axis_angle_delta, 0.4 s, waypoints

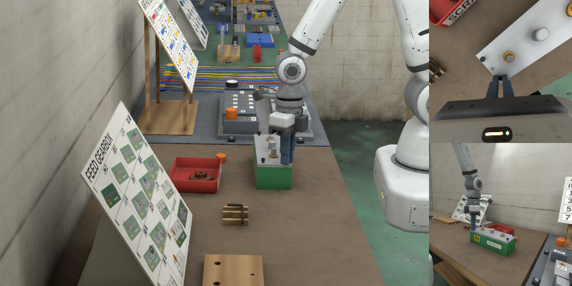R 393 34 79, -1 0 -100, -46 -89 0, 9. Base. Camera 408 1660 672, 9 -94 -33, -99 -10 1

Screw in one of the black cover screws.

position: 0.2 0.0 0.0; rotation: -0.01 -0.01 -1.00 55.7; gripper: 0.0
base: 0.0 0.0 0.0
